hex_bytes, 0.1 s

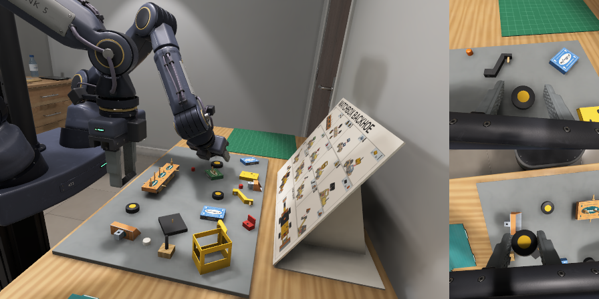R -181 240 471, 0 100 0, 21 0 98, 39. L -2 323 810, 31 65 70, 91 0 -41, 60. Base. Camera 369, 2 35 94, 100 -7 0

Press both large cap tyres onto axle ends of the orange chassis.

800800800800800800FF87CB7FF82B800800800747800800800
